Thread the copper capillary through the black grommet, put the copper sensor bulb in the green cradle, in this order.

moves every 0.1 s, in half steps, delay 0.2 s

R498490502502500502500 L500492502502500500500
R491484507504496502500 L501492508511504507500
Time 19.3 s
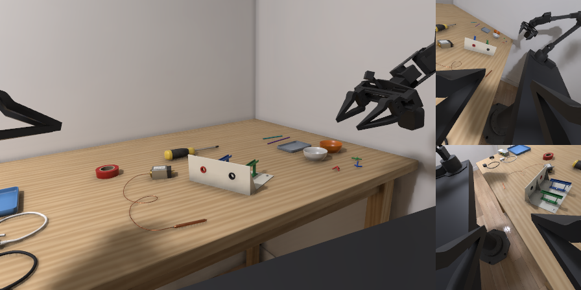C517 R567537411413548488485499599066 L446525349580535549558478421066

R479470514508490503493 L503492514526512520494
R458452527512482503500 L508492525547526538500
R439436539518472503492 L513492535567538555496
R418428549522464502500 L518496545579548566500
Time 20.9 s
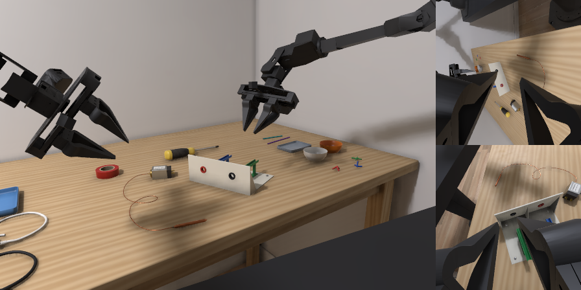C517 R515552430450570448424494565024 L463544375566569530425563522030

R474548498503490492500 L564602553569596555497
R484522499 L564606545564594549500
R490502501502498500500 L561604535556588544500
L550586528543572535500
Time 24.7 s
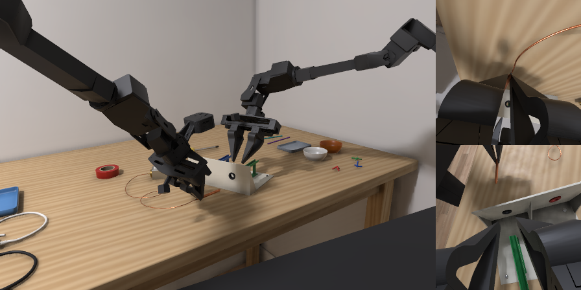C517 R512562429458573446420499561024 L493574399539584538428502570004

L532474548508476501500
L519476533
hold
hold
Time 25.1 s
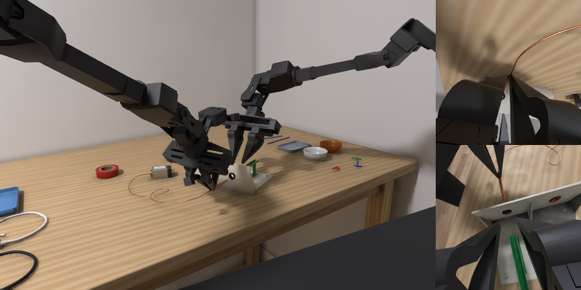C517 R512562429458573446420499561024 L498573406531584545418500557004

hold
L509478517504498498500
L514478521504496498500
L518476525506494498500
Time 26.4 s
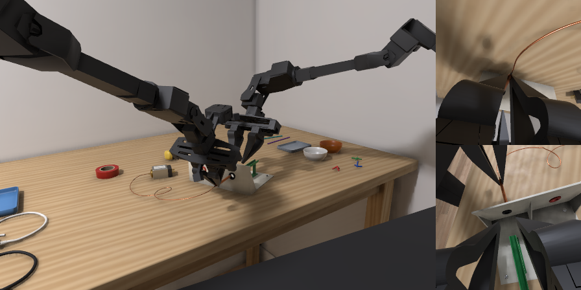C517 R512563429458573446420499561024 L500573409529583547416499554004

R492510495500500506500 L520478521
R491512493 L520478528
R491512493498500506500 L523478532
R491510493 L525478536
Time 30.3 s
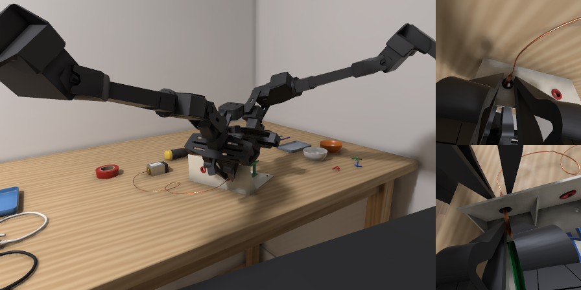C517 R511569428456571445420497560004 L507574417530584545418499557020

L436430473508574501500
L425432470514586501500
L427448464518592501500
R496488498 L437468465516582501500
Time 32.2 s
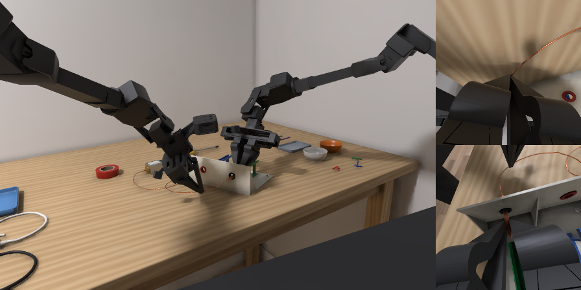C517 R511569428456571445420498560004 L491577407549585518484489598000

L508444501504464498500
R496478506 L508448501504464498500
R496478506 L508450499504466498500
R496478506500502506500 L506452502504466496500
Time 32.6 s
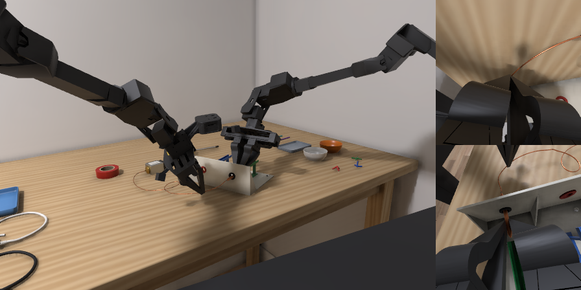C517 R511569428456570445421498561004 L492576405545586524465492593000

R497476508 L504452502502466496500
L504454504502464496500
L506454502502464496500
R497476510 L508454501504466496500
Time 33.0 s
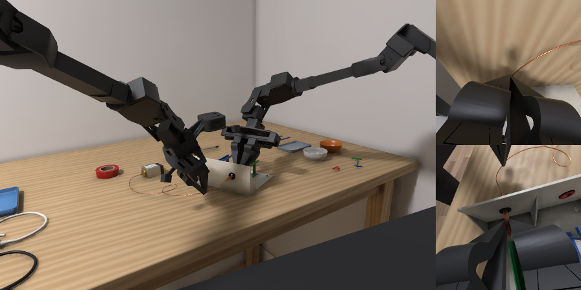C517 R510569428455570444421498561004 L493575404539587529447495585000

L508454501504466494500
R499476510 L508454503504466494500
L508454503504466494500
R499478512 L508454501504466494500
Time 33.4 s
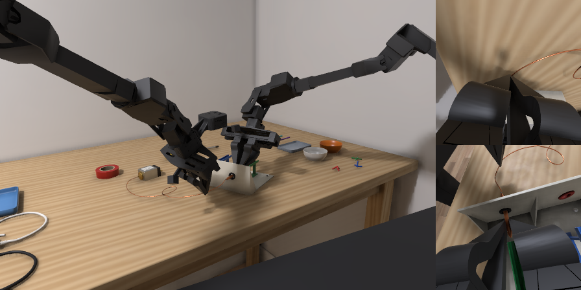C517 R510569428455570444421498561004 L494575403534588534431498573000

R499478512502504506500 L508454501504470494500
L508454501504474494500
L506456504506482496500
hold
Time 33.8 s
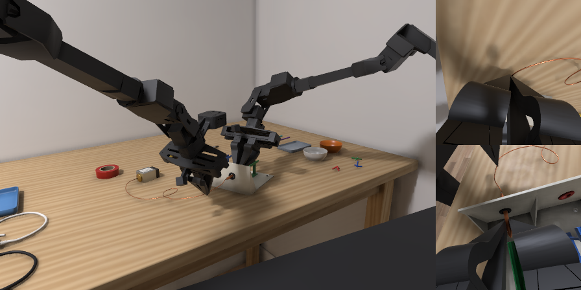C517 R510569428455569444421498561004 L495575401529588537419501559000

hold
R501474512504502504500
hold
hold
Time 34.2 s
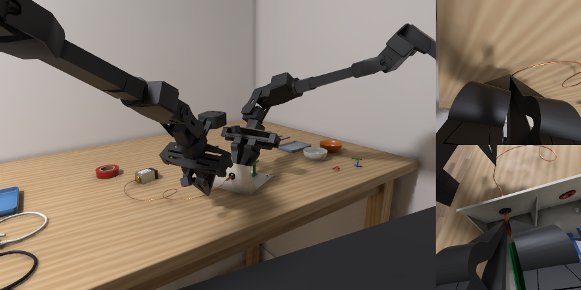C517 R510569428454569444421498562004 L495575401527589538417501556000

R502466520506502504500 L505466510506500496500
R502458524510502503500 L505474510504500498500
R504452530512502503500 L505480512502500498500
R507450534514504503500 L505482512500498500500
R509448537514504503500 L505486512
R509446539514504501500 L503490512500498500500
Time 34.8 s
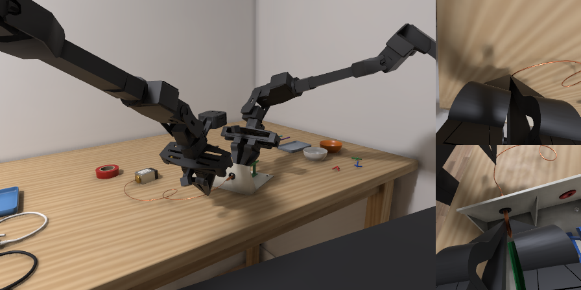C517 R511569428456571445421498561004 L495574402527589538418501557000

R511446543516506501500 L503490512500498500500
R516446547516506501500
R518448549 L503490508500498500500
R518446553514508505500 L503490508500498500500
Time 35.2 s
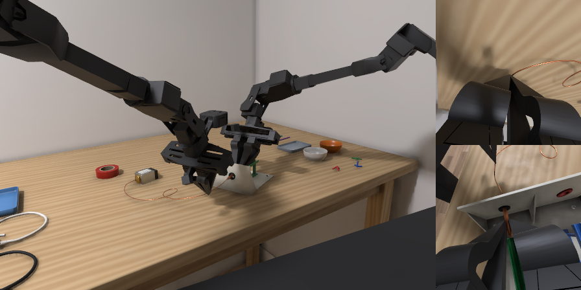C517 R511569429458574447420499561004 L495575402526589537417501556000

R518448553512508505500
hold
hold
hold
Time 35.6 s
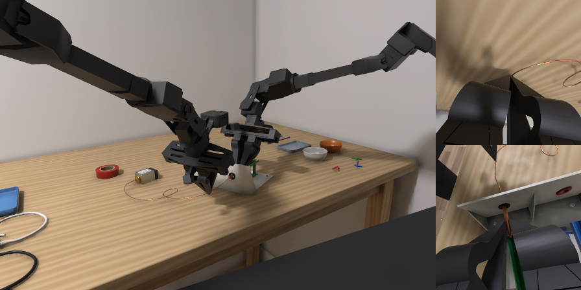C517 R512569429460575448420499560004 L496575403525589537417501556000

hold
hold
hold
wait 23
L498490502
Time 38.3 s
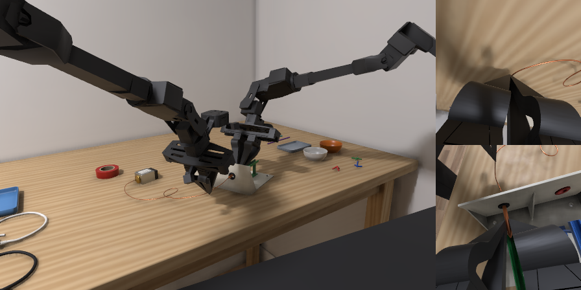C517 R512568429460576449420498560004 L496575403525589537417501556000

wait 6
R523450560520510498500 L498486506508500495500
R530450572527512492500 L501488508515500491500
R537446581533514489500 L499504508515500489500
R545446593531514491500 L499512508511498491500
R554458604522516496500 L501500516
R561470610512516501500 L504492522500496500500
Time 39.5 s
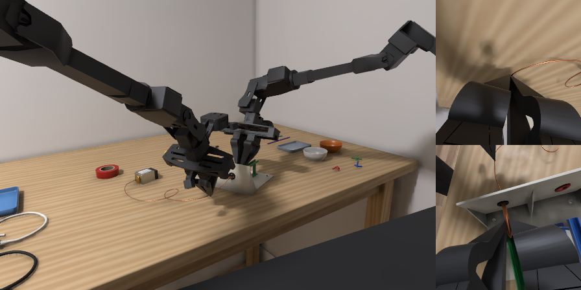C517 R512569430466582454420499559004 L497577404529586542418500557000

R563472611504518504500 L506490526494498502500
R565476613501518508500 L510486529492498505500
R563480607497516508500 L510486527492500505500
R560484602497516508500 L510488527
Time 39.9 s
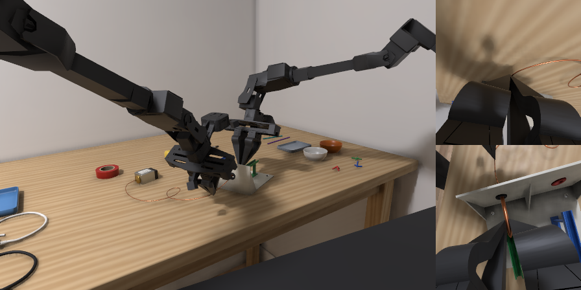C517 R514567433467584456419499559004 L499576407530585543417501556000

R556482594497514508500 L512488527
R553480590499514508500 L514488527
R551480584499512508500 L514486527
R548482578 L516486527
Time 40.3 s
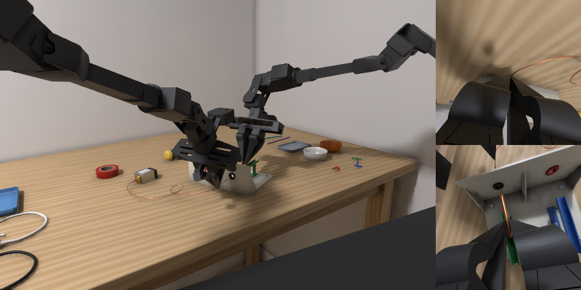C517 R517567438463580452419499559004 L501575412528587540417501556000

R546482573500510506500 L516484529
R541482567500510506500 L516484529
R537480559500508506500 L516484525
R530482550500508506500 L514484521
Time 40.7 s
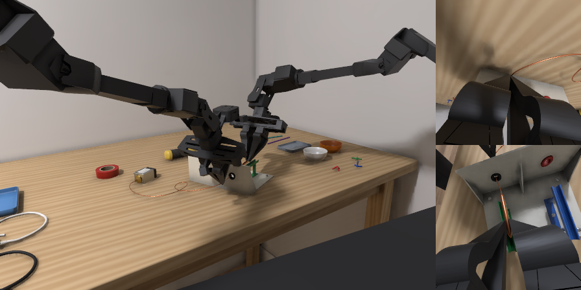C517 R520567442462578450420498559004 L504574416528587540417501556000

hold
R521482538 L505484510
hold
hold
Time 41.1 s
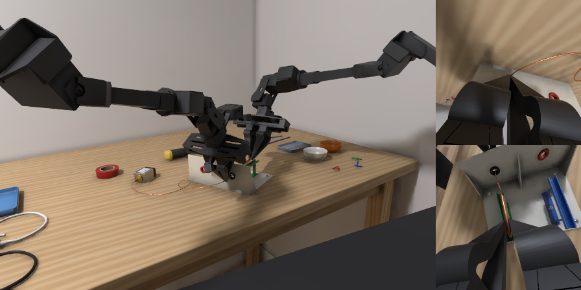C517 R522567444460576449420498560004 L506574418528588540417501556000

hold
hold
hold
hold
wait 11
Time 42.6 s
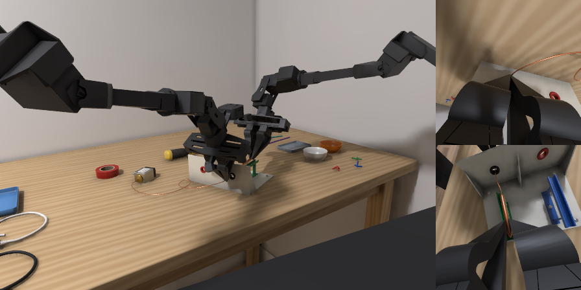C517 R522567444460576449420498560004 L506574418528588540417501556000

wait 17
R518486527500504504500 L502482506
R520490521496504504500 L505482508
R517492515494504504500 L507480507504500498500
R513492509494504504500
R507490507496502504500 L505480508
R502488506498500504510 L505478508
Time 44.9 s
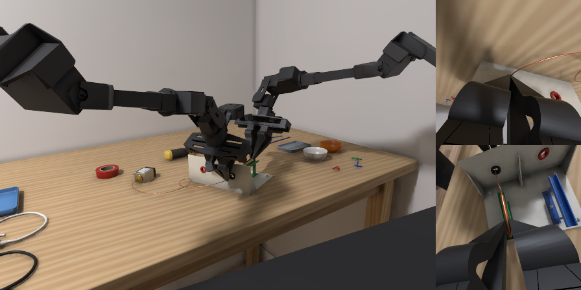C517 R523567444459574447420499560004 L506574418528588539417501556000

R500486504500500504508
R498484502
L505478508500500500500
R494484500 L507478507494500504500
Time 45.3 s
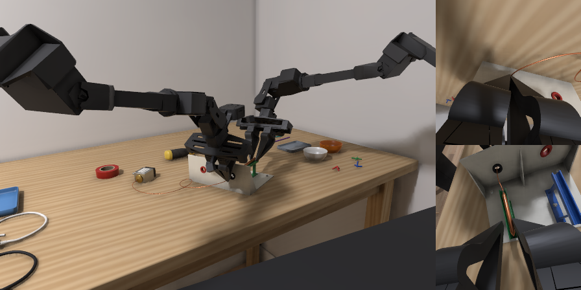C517 R523567444459573446420500560012 L506574418528588539417501556000

L507480507491500507500
L504478506491500507500
L504478506494500504500
hold
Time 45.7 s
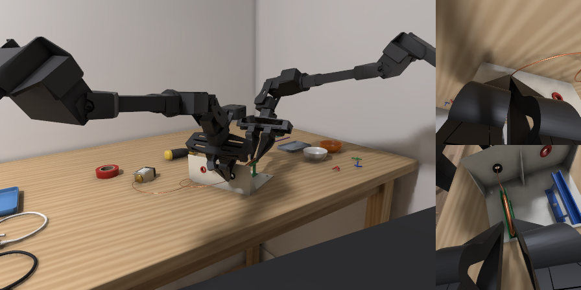C517 R523567444459573446420500560012 L507575418524591534417501556000

hold
L505466508506500496500
hold
hold
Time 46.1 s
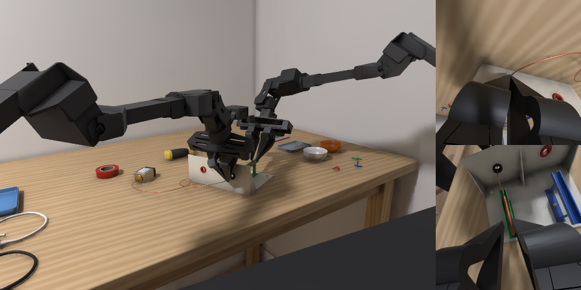C517 R523567444459573446420500560012 L507575418523592531418501557000

hold
hold
R494484500502500504509 L502464506506500498522
hold
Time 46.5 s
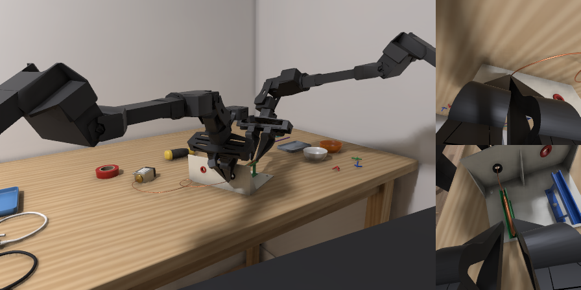C517 R523567444459573446420500560012 L507575418523592532418501557000

hold
hold
hold
R499468508 L502448504
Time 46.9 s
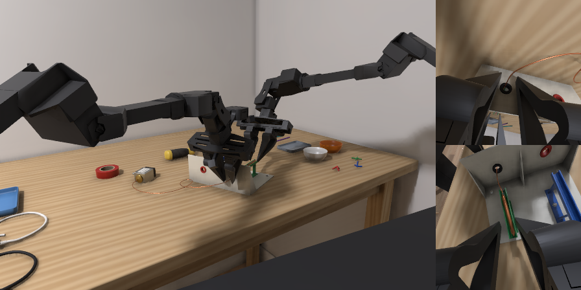C517 R523567444459573446420500560021 L507575418523592532418501557022

R503446518504500506505 L498426500506500496504
R512424529 L494398494
R523414540504502504504 L489366491510500495503
R530406546 L485346487
R534404547502500504500 L481346483
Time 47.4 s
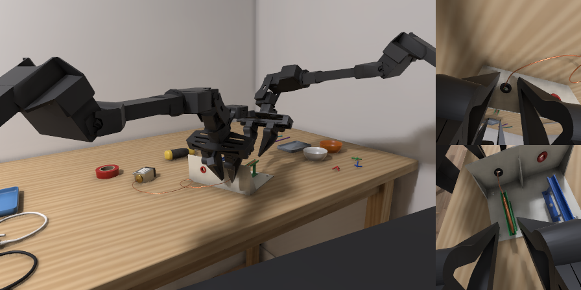C517 R524562446459573446420499560029 L506570416522593530418501557029

R529416538 L481362485
R522432526 L483382489
R513450513504498504500 L485406493
R506466506
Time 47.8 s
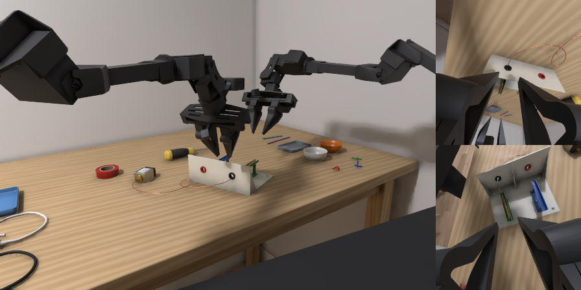C517 R530550453458573445421500561029 L503555413523592532418501557029

hold
L496446502
hold
hold
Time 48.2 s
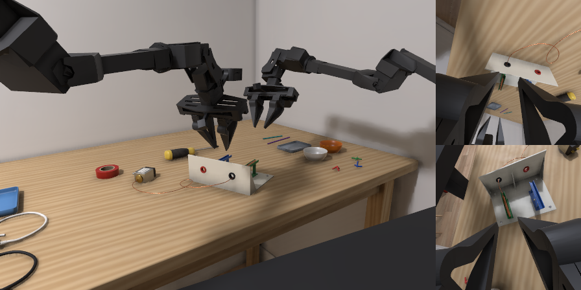C517 R530548454459573446420499560029 L502553412523592531418501557029

L498446504508500495500
hold
hold
hold
hold
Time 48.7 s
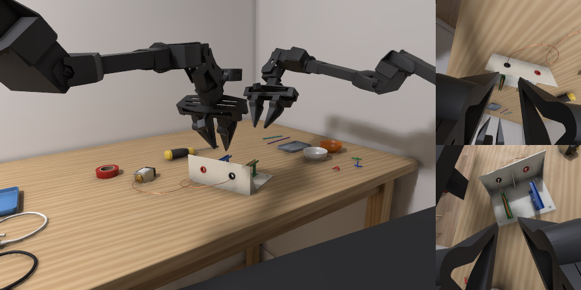C517 R530548454459573446420499560029 L502553412522592531418501557029

hold
hold
hold
hold
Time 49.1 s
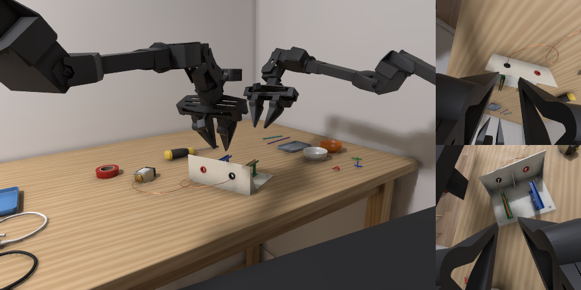C517 R530548454459573446420499560029 L502553412522592531418501557029

hold
hold
hold
hold
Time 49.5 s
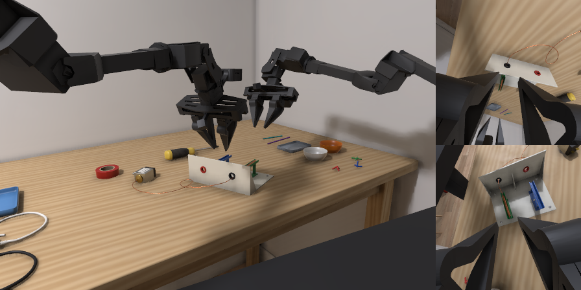C517 R530548454459573446420499560029 L502553412522592531418501557029

done
